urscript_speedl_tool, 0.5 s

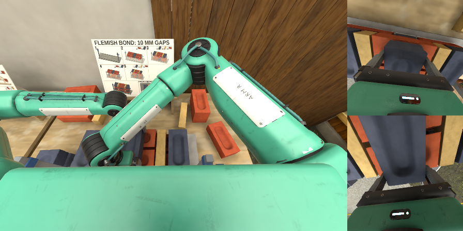R -202 525 102, 0 100 1, 100 0 1, 105. L -202 524 263, 0 100 1, 100 0 1, 106. Base. Head -1 56. Camera 737, 0 83 56, 100 0 0

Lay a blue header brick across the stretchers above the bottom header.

speedl(in_tool([0.004, 0.002, -0.063, 0.00, 0.00, 0.00]), a=5) # right
rq_move(11) # right
speedl(in_tool([0.005, 0.000, -0.063, 0.00, 0.00, -0.02]), a=5) # left
rq_move(11) # left
set_base([0.000, 0.000, 0.000])
set_head([0.00, 0.00])
